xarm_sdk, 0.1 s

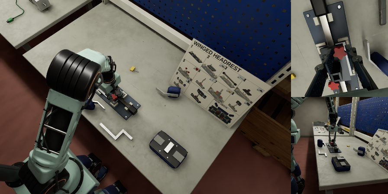R 425 177 933, -1 0 -100, -100 -3 1, 34. Base. Camera 210 -247 1830, 33 30 -90, 68 -73 0
arm.set_servo_cartesian([424.6, 176.6, 933.2, 179.7, 0.0, -88.1])
arm.set_gripper_position(208)
base.move(0.0, 0.0, 0.0)

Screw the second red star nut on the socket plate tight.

arm.set_servo_cartesian([425.4, 177.3, 933.2, 179.7, 0.1, -115.2])
arm.set_gripper_position(166)
base.move(0.1, 0.2, 0.0)
